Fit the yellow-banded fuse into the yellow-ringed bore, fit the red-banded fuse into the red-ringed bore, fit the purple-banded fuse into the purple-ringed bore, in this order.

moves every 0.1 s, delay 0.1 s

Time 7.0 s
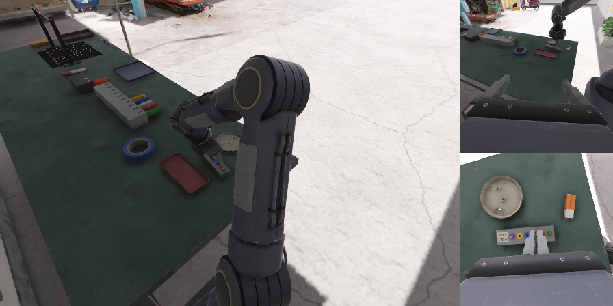C545 R491644392534591523556500417004e517545331 L400599283534540585591510459110e430537185

R487502519
R490504514
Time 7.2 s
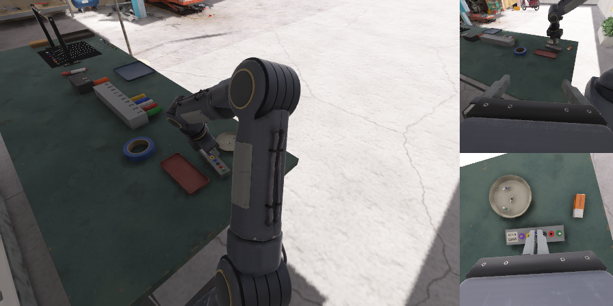C545 R487645393535591523556500417004e513549331 L398599279534540585591510459110e427537181

R495506507
R499507502501500500500
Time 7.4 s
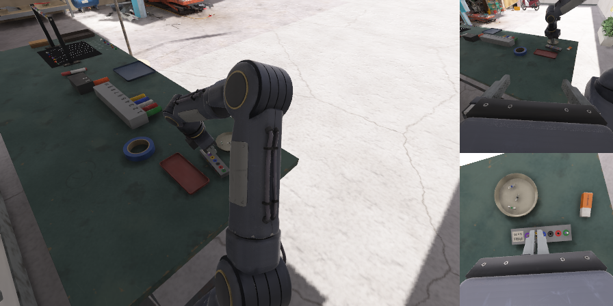C545 R485646395535591523556500417004e511551333 L398599279534540585591510459110e427537181

hold
hold
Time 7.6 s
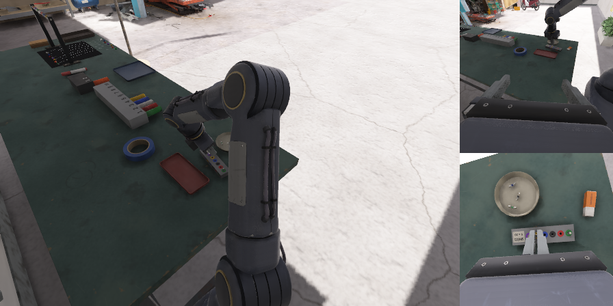C545 R485648396535591524556500417004e511552334 L398599279534540585590510459110e427537181

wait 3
R500500499
hold
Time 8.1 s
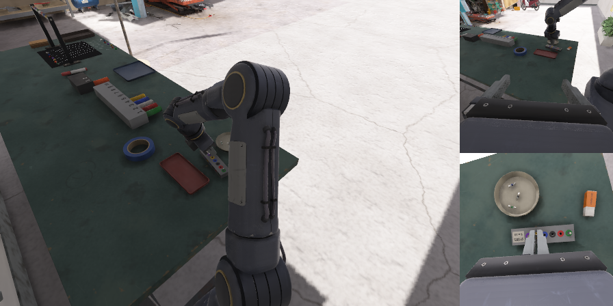C545 R485648396535591524556500417004e511552334 L398599279534540585590510459110e427537181

R500501499
R500502499
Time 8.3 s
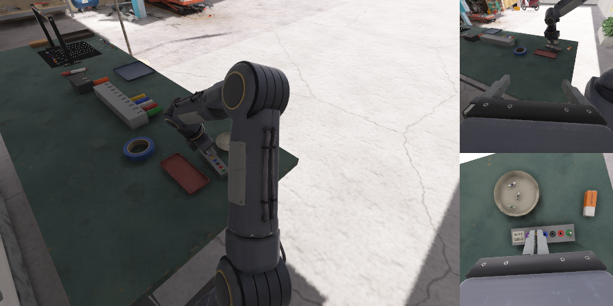C545 R485648396535591524556500417004e511552335 L398599279534540585590510459110e427537181

R500503499
R500503499
